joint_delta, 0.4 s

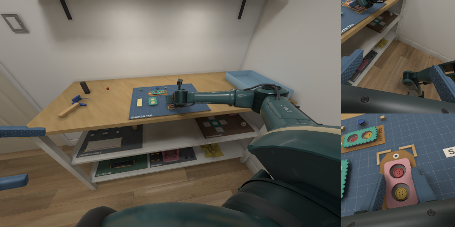R joints 76 57 -90 98 -155 61 82, 621 -354 31, 77 -27 -57, -33 -94 1, 42. L joints 36 48 -8 124 -64 84 -31, 353 136 214, -1 -89 -45, -100 1 0, 110. Torso joints 280. Camera 104 -42 418, 67 -38 -63, -49 -87 0

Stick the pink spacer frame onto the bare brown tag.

R490495499492489494508490 L501499499499500500500500
